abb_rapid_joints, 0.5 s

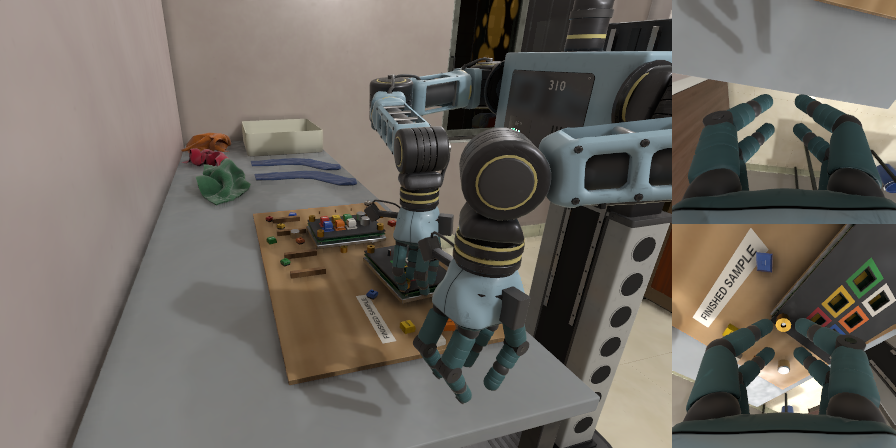R joints 86 -4 -96 77 -90 81 34, 407 116 55, -5 4 -100, -69 -73 0, 22, tips 18 -19 131, 19 19 131, -19 19 131, -19 -19 131. L joints 106 68 -113 100 -86 80 -141, 472 355 92, 0 0 -100, -99 -16 0, 22, tips 19 19 131, 19 -19 131, -19 -19 131, -19 19 131. Torso joints 650. Base. Camera 693 629 403, -25 -89 -39, -96 27 0
T_ROB_R: MoveAbsJ [85.7,-4.1,-96.4,76.6,-90.0,81.2,34.1], vmax, fine, tool0;
T_ROB_R: g_MoveTo 22.0;
T_ROB_R: Set_thumb [18.2,-18.8,131.1];
T_ROB_R: Set_index [18.6,19.3,130.9];
T_ROB_R: Set_middle [-18.6,19.0,131.0];
T_ROB_R: Set_ring [-18.6,-18.9,131.1];
T_ROB_L: MoveAbsJ [106.0,68.0,-113.4,99.9,-85.9,80.3,-140.5], vmax, fine, tool0;
T_ROB_L: g_MoveTo 21.6;
T_ROB_L: Set_thumb [18.6,18.7,131.2];
T_ROB_L: Set_index [18.6,-19.1,131.1];
T_ROB_L: Set_middle [-18.6,-18.8,130.9];
T_ROB_L: Set_ring [-18.6,18.8,131.1];
Set_torso [649.5];
Set_base [0.0,0.0,0.0];

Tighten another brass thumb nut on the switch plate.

T_ROB_R: MoveAbsJ [86.6,-2.9,-97.3,78.3,-89.5,84.5,-38.2], vmax, fine, tool0;
T_ROB_R: g_MoveTo 22.1;
T_ROB_R: Set_thumb [18.2,-18.8,131.2];
T_ROB_R: Set_index [18.6,19.2,130.9];
T_ROB_R: Set_ring [-18.6,-18.2,131.2];
T_ROB_L: g_MoveTo 21.5;
T_ROB_L: Set_thumb [18.6,19.3,131.2];
T_ROB_L: Set_index [18.6,-18.9,130.7];
T_ROB_L: Set_middle [-18.6,-19.2,131.0];
T_ROB_L: Set_ring [-18.6,18.4,131.0];
Set_base [0.0,-0.1,0.0];
